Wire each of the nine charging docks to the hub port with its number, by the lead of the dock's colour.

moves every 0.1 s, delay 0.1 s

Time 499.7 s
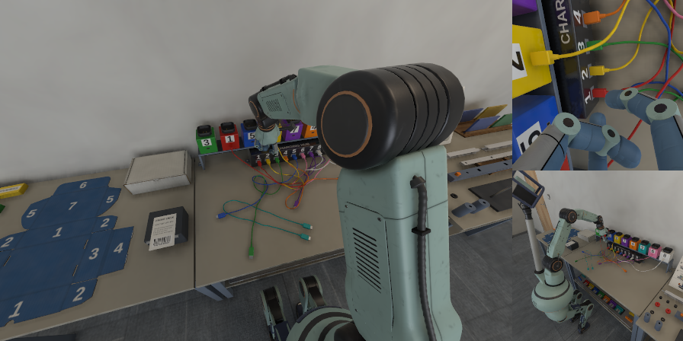C549 R515619386513594531457533416026t500528602i515509646m485509646e533525291

R556506493501528497500
R556506493501528498500
R555507493501527498500
R556510492500527497500
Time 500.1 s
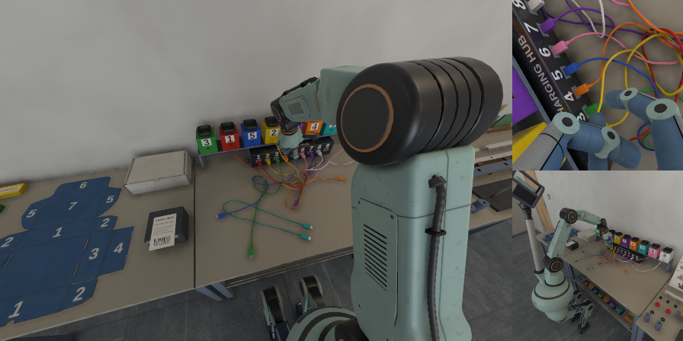C549 R540621382526593524428536441026t500528602i515509646m485509646e539524291

R555513493500526497500
R555516494500524497500
R555521494500522498500
R553525493500520498500
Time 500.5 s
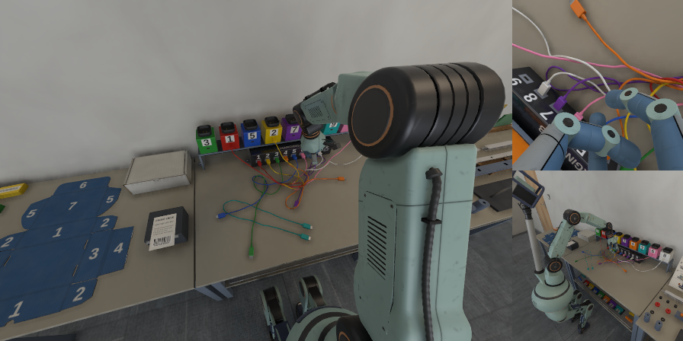C549 R565627378537592512412539473026t500528602i515509646m485509646e545527295

R549529493500516498500
R542531495500510499500
R529532497500505499500
R515528498
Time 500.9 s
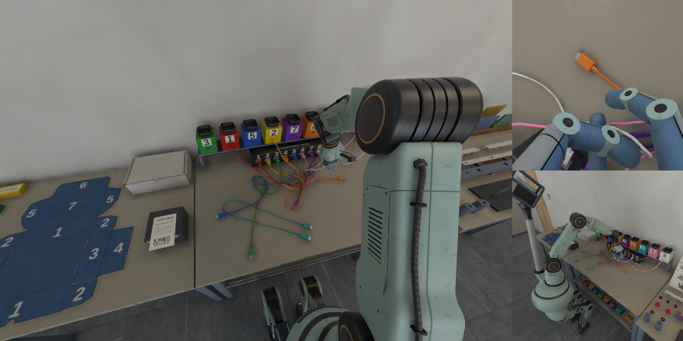C549 R586639375540592502408540494026t500528602i515509646m485509646e552533302

R506517499
hold
hold
hold
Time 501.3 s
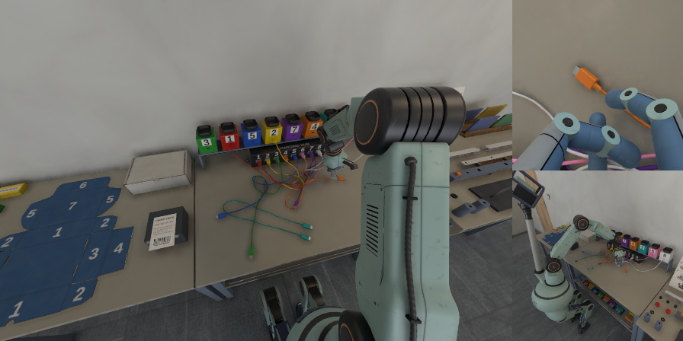C549 R591647375541591502409541495026t500528602i515509646m485509646e554537306

R508509501500502500500
R516518503500504501500
R515519503500504501500
R508514501
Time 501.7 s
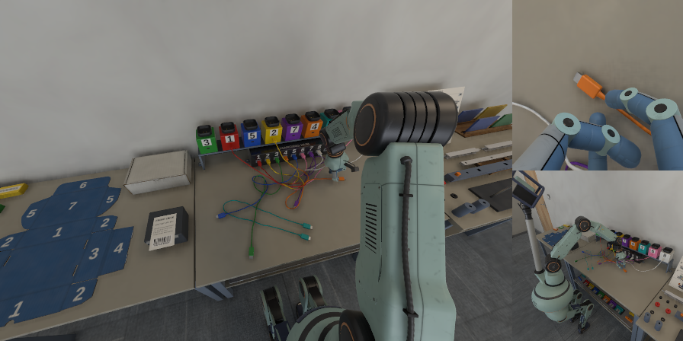C549 R595652375540592500408540499026t500528602i515509646m485509646e556539308

R502510500
R501508500
R500504500
Ri500500501
